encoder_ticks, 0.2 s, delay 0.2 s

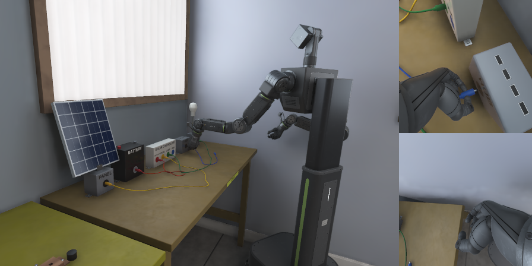R joints -21 16 -24 132 5 -65 116, 362 -50 126, 36 83 -43, 47 -56 -68, 12, tips 14 22 90, 14 57 91, 5 37 62, -8 34 55, -18 32 50. L joints 26 14 23 62 0 -72 119, 570 455 36, 70 -21 -68, 47 -57 67, 2, tips 14 -27 90, 16 -48 92, 5 -37 56, -8 -35 50, -18 -35 45. Torso joints 856. Base. Camera -858 1176 477, 86 -47 -21, -48 -88 4
1813,2226,1771,3545,2103,1309,3370,12,14,22,90,14,57,91,5,37,62,-8,34,55,-18,32,50,2342,2209,2306,2749,2048,1233,3402,2,14,-27,90,16,-48,92,5,-37,56,-8,-35,50,-18,-35,45,856,0,0,2048

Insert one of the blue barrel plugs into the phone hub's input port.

1814,2225,1771,3544,2103,1308,3370,13,14,22,90,14,57,91,5,37,62,-8,34,55,-18,32,50,2362,2216,2304,2716,2047,1245,3401,1,15,-31,89,16,-44,90,5,-36,56,-8,-35,50,-18,-34,44,856,0,0,2048
